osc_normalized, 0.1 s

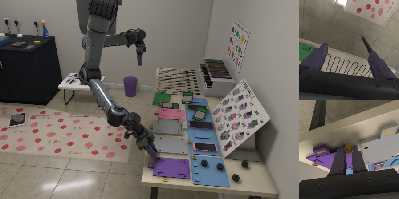R 265 -500 32, 50 -9 -86, 28 96 6, 18. L 239 311 195, 0 0 -100, 0 100 0, 94. Base. Camera 140 -1305 828, 10 85 -52, 99 -10 3

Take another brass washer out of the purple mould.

[0.097, 0.053, 0.036, 0.010, 0.041, 0.000, 0.75, 0.000, 0.000, 0.000, 0.000, 0.000, 0.000, -1.00, 0.000, 0.000, 0.000]
